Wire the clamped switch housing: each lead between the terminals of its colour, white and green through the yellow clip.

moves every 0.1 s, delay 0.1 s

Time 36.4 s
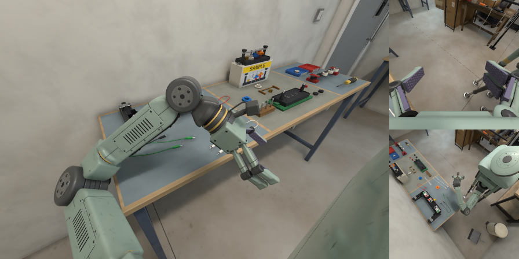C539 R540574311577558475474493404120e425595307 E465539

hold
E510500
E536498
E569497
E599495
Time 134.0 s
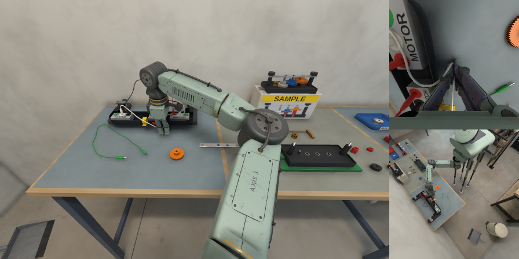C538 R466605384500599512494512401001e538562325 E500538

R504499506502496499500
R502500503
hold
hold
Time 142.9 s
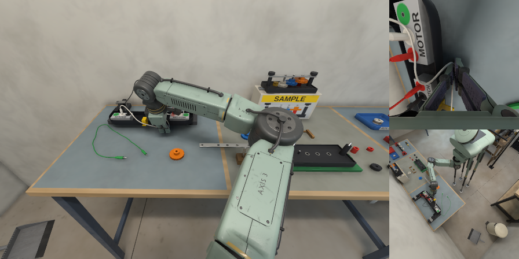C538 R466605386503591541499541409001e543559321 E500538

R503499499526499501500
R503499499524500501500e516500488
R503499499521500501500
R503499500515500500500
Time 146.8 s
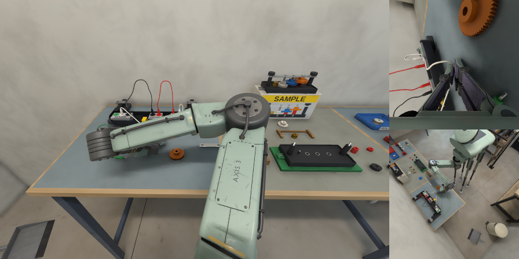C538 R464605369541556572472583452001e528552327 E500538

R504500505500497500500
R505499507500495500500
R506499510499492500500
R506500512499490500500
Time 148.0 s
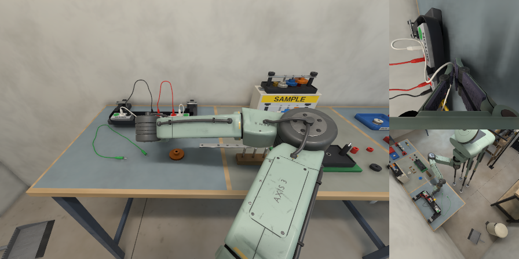C538 R470605385504563577496578437001e553554313 E500538

R501499503
hold
hold
hold
R500498500496500500500
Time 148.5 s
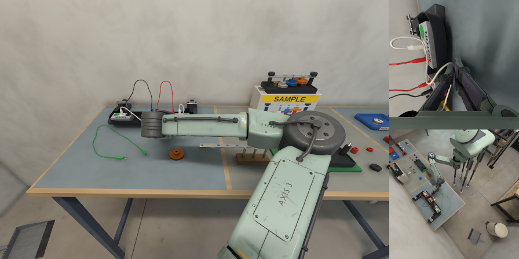C538 R471605386501564577499577436001e555555311 E500538

R501496501491500500500
R502491502484500501500
R502488502477500501500
R502484502471500500500
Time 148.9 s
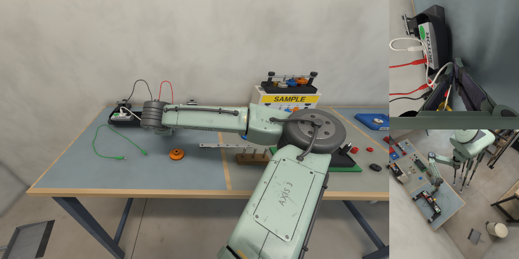C538 R471603386501573568499568427001e554553311 E500538

R502480502468500500500
R500475501472500501500e472501520
R498471499477500501500e472502519
R493468498486500500500e474494513
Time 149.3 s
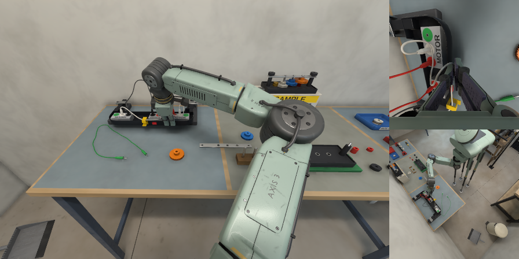C538 R472594387500595532498532405001e545551317 E500538

R487465498e476485507
R479464497501500499500e478481503
R473466496504500499500e478481502
R471473497506500500500e479483502
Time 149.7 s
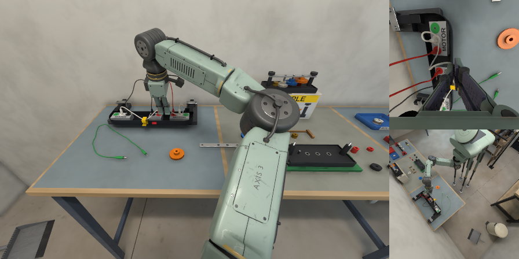C538 R467580386500598520499520402001e535547321 E500538

R473481498505500500500e482488501
R478487498504500500500
R485493499502500500540
R492496500501500500540
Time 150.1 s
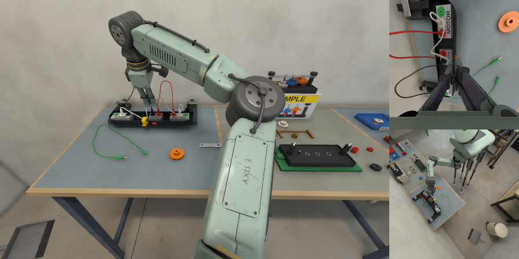C538 R456571385501596527499527404001e527541322 E500538

R498499500501500501540
R500500500501500501540
R501500500500500500535
hold
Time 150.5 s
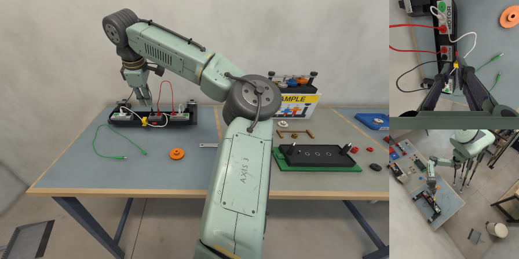C538 R453570385500596528499528404021e526541322 E500538

hold
hold
hold
hold
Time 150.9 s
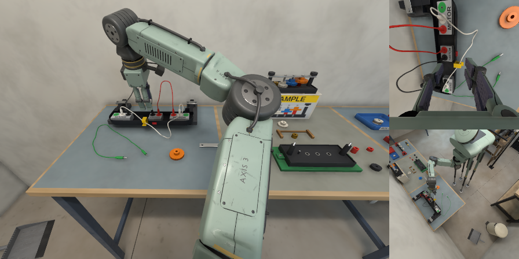C538 R454570385500596528499528404048e526541322 E500538

hold
R500497499
R500494498
R500488497
R500483496
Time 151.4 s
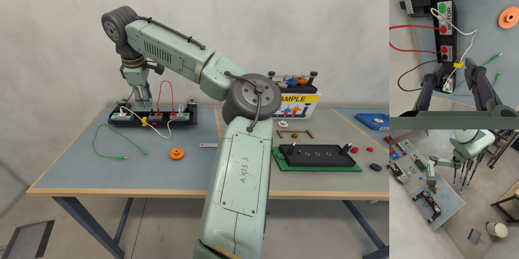C538 R454568384500596528499528404048e525540322 E500538

R500481495
R499481494e496489495
R499486496
R500491497
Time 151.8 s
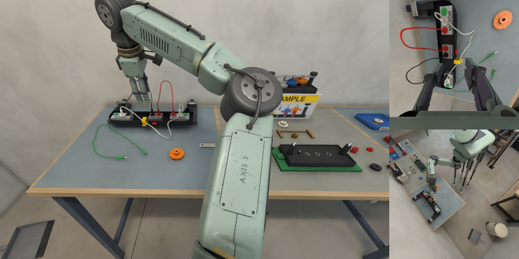C538 R453560382500596528499528404048e524537320 E500538

R500496499
hold
hold
hold
R498500498500506501492
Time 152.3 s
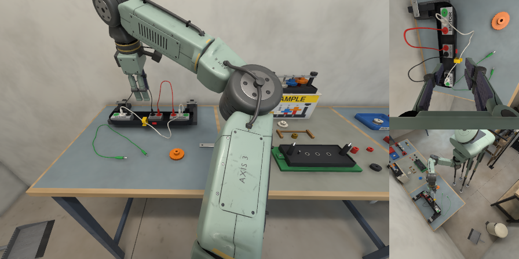C538 R453559382500596528499528404048e523536320 E500538

R495500494499512503500
R491500489498521505500e494501503
R488500485497530507500e491504505
R485502482496539509500e489501504
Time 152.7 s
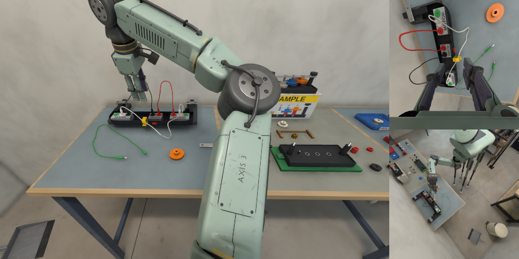C538 R451559379501596526481526405040e522536320 E500538

R483504479495545509500e489497501
R483507478495548509500e490494499
R483510479496547508500e491494498
R484514480496548507500e491502503
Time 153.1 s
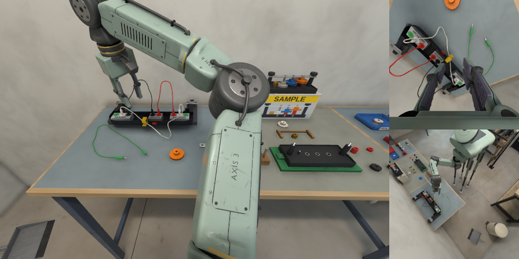C538 R444561370503598518422514439040e517534321 E500538

R484515481496549507500e491508507
R484517481496549506500e492506506
R485516481497549504500e492498501
R484516481497549503500e491502503
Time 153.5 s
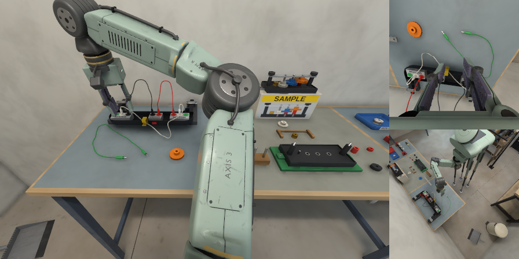C538 R438567363504599512400505496040e514536323 E500538

R484517481497549503500e491508506
R486519483498548503500e493505504
R488521485498549502500e495507504
R490523487499548501500e497510506
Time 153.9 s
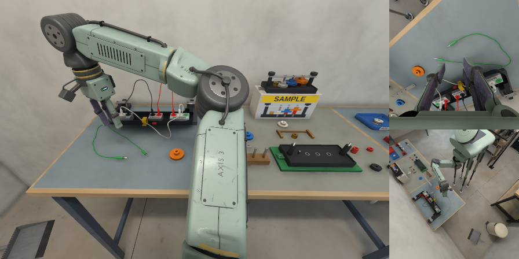C538 R431574355506600504422502562040e510537324 E500538

R491526490500545501500
R492527491502539501500
R494525492502531500500
R495519494501520500500
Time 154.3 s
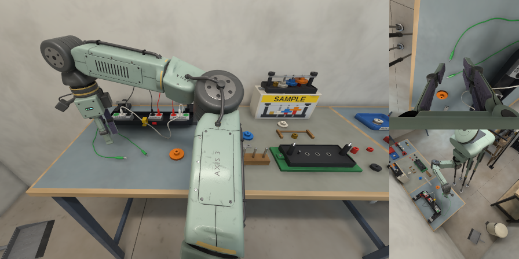C538 R427585350506600501474501597040e509540326 E500538

R496514496500511501500
R498507498500505501500
hold
R500500500
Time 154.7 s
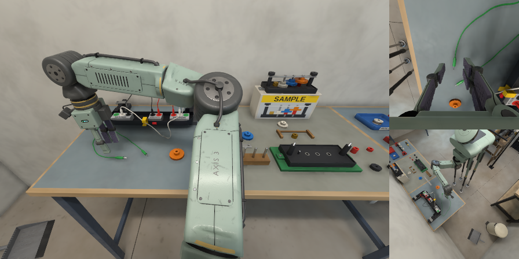C538 R426591348506600501495500600040e509541326 E500538

hold
R500501500500499500484
R500504500
R500508500
R500515500500499500500
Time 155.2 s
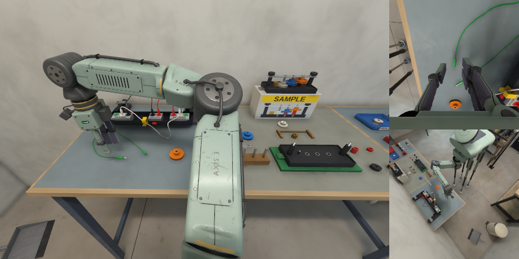C538 R426592349506600501494500600032e509541327 E500538

R500520500500498500500e501506503
R500523501500498500500e501507503
R500522501500498500500
R501519500
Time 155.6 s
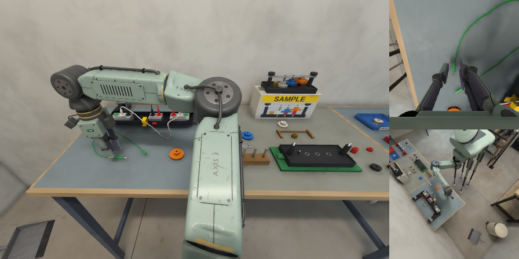C538 R426600349506600501492500600024e510544328 E500538

R501514500
R501509500
R500505500500500500476
R500502500
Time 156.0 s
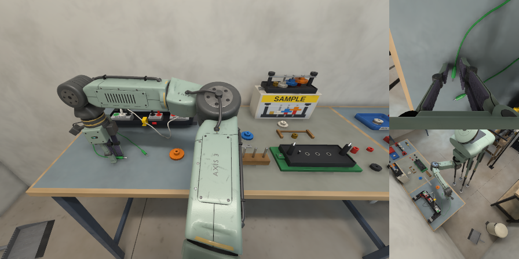C538 R426606349506600501491500600024e511547329 E500538

hold
hold
hold
hold
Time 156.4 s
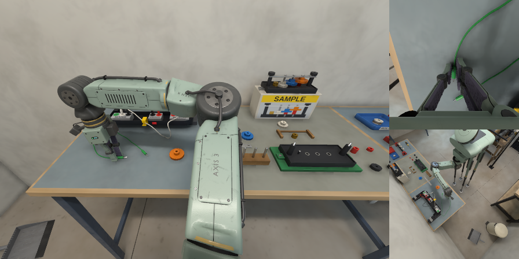C538 R426606349506600501491499600009e511547329 E500538

hold
hold
R500496500
R499489500500498500500
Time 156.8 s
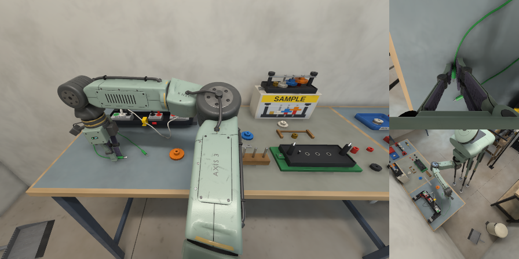C538 R426606349506600501491500600009e511547329 E500538

R499481500502494501500
R499475500503488503500
R499470501506480504500
R499469501508473505500e513503499
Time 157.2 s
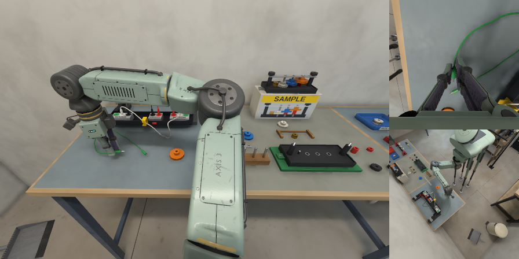C538 R426597349503600505478496597009e512545328 E500538

R499470501511468505500e516507500
R499472501513464505500e519505498
R499472501515464504500e519500495
R499472501516464503500
